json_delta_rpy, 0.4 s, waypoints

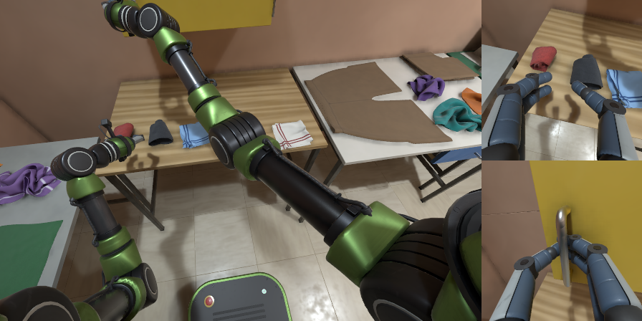R 884 232 1231, 96 27 0, 27 -96 0, 0, tips 0 -1 143, 12 1 145, -12 2 145. L 637 305 910, 81 13 -58, 16 -99 0, 30, tips 0 24 145, 12 -23 146, -12 -23 147. Base. Head -9 54. Camera 107 -9 1454, 57 -9 -82, -15 -99 0

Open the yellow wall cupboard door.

{"right": {"position": {"x": -12.8, "y": -1.6, "z": -0.4}, "rotation": {"roll": -0.1, "pitch": -0.3, "yaw": 0.8}, "thumb": {"thumb_x": 0.0, "thumb_y": 19.7, "thumb_z": -12.4}, "index": {"index_x": 0.0, "index_y": -16.5, "index_z": -8.9}, "middle": {"middle_x": 0.0, "middle_y": -15.0, "middle_z": -7.9}}, "left": {"position": {"x": 0.0, "y": -0.2, "z": 0.1}, "thumb": {"thumb_x": 0.0, "thumb_y": 0.2, "thumb_z": 0.0}, "index": {"index_x": 0.0, "index_y": -0.4, "index_z": -0.1}, "middle": {"middle_x": 0.0, "middle_y": -0.5, "middle_z": -0.1}}, "base": {"forward": -0.1, "left": 0.0, "turn_left": 0.0}, "head": {"pan": 0.0, "tilt": -0.1}}
